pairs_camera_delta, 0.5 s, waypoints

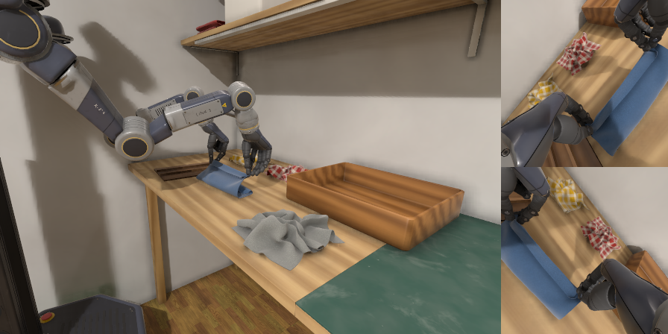R -3 12 839, -15 99 8, 57 2 82, 0, tips 14 43 124, 21 49 125, 4 50 125, -12 47 122, -28 49 109. L -135 -27 998, -23 96 17, -90 -14 -41, 0, tips 15 -37 126, 23 -51 125, 8 -50 127, -10 -43 56, -22 -42 51. Base. Camera 1070, 1 -96 -27

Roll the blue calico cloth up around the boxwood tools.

R: position x=+3 y=-5 z=+1 rotation rx=-0.2 ry=-0.1 rz=+0.5 thumb thumb_x=+3 thumb_y=+16 thumb_z=-7 index index_x=-1 index_y=-10 index_z=-4 middle middle_x=+0 middle_y=-5 middle_z=-2 ring ring_x=+0 ring_y=+0 ring_z=+0 little little_x=+0 little_y=+1 little_z=+0 | L: position x=+3 y=-5 z=+1 grip=+1 thumb thumb_x=+1 thumb_y=-24 thumb_z=-9 index index_x=-2 index_y=+9 index_z=-3 middle middle_x=-3 middle_y=+11 middle_z=-6 ring ring_x=+0 ring_y=+0 ring_z=+0 little little_x=+0 little_y=+0 little_z=+0
